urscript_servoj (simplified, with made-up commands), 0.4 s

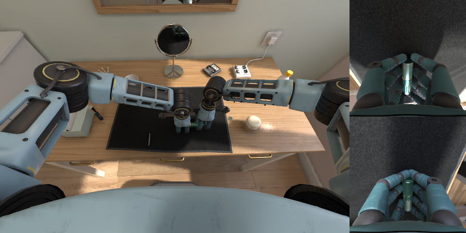R joints 77 37 -106 98 -96 68 62, 415 -123 24, -12 7 -99, -99 0 12, 0, tips 19 -2 129, 19 7 132, -19 16 131, -19 -16 132. L joints 80 9 -112 91 -109 63 89, 415 -38 24, 13 -7 -99, 99 -1 13, 7, tips 19 13 129, 19 -10 127, -19 -18 132, -19 17 132. Torso joints 685. Base. Head 0 60. Camera 121 -1 618, 49 0 -87, 0 -100 0
right: servoj([1.3379, 0.6497, -1.8432, 1.7115, -1.6802, 1.1903, 1.0900])
right: rq_move(255)
right: set_thumb([0.019, -0.002, 0.129])
right: set_index([0.019, 0.007, 0.132])
right: set_middle([-0.019, 0.016, 0.131])
right: set_ring([-0.019, -0.016, 0.132])
left: servoj([1.3951, 0.1644, -1.9471, 1.5963, -1.9081, 1.0978, 1.5534])
left: rq_move(239)
left: set_thumb([0.019, 0.013, 0.129])
left: set_index([0.019, -0.010, 0.127])
left: set_middle([-0.019, -0.018, 0.132])
left: set_ring([-0.019, 0.017, 0.132])
set_torso([0.685])
set_base([0.000, 0.000, 0.0000])
set_head([-0.0006, 1.0511])

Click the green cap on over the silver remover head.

right: servoj([1.3320, 0.6539, -1.8457, 1.7079, -1.6843, 1.1836, 1.0847])
right: set_thumb([0.018, 0.027, 0.108])
right: set_index([0.019, -0.038, 0.091])
right: set_middle([-0.019, -0.029, 0.097])
right: set_ring([-0.019, 0.029, 0.097])
left: servoj([1.3894, 0.1659, -1.9512, 1.5932, -1.9134, 1.0924, 1.5522])
left: rq_move(255)
left: set_thumb([0.018, -0.012, 0.113])
left: set_index([0.019, 0.024, 0.101])
left: set_middle([-0.019, 0.029, 0.097])
left: set_ring([-0.019, -0.030, 0.097])
set_head([-0.0025, 1.0507])
